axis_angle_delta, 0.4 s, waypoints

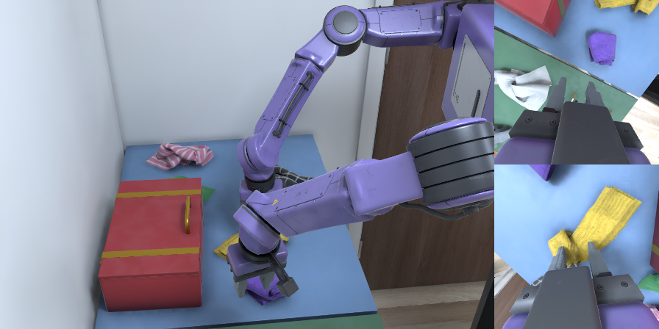R 519 -13 41, -6 0 -100, 100 1 -6, 43. L 516 263 138, 12 -23 -97, -89 -47 0, 40. Base. Camera 435 950 890, 10 -82 -57, -99 -11 -2

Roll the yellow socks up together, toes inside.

right position: -2.5 -2.5 4.8; rotation: 0.00 -1.00 -0.01 10.0; gripper: 4.6
left position: 0.0 0.0 0.0
base: 0.0 0.0 0.0
